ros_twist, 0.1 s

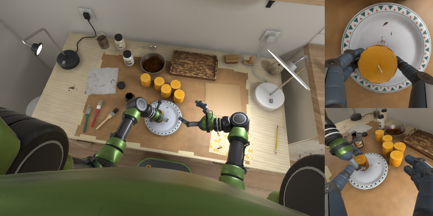R 414 -76 198, 54 69 -48, 79 -61 0, 101, tips 0 -60 146, 12 58 146, -12 58 146. L 419 84 48, 30 -11 -95, -34 -94 0, 55, tips 0 35 145, 12 -35 147, -12 -38 147. Camera 88 9 1012, 37 6 -93, 16 -99 0

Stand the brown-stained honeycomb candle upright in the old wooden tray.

right_twist: {linear: {x: -0.019, y: 0.037, z: 0.002}, angular: {x: 0.00, y: 0.00, z: 0.19}}
right_gripper: {position: 0.101}
right_thumb: {thumb_x: 0.000, thumb_y: 0.000, thumb_z: 0.000}
right_index: {index_x: 0.000, index_y: 0.000, index_z: 0.000}
right_middle: {middle_x: 0.000, middle_y: 0.000, middle_z: 0.000}
left_twist: {linear: {x: 0.011, y: -0.010, z: 0.117}, angular: {x: 0.00, y: 0.00, z: -0.18}}
left_gripper: {position: 0.040}
left_thumb: {thumb_x: 0.000, thumb_y: 0.000, thumb_z: 0.000}
left_index: {index_x: 0.000, index_y: 0.000, index_z: 0.000}
left_middle: {middle_x: 0.000, middle_y: 0.000, middle_z: 0.000}
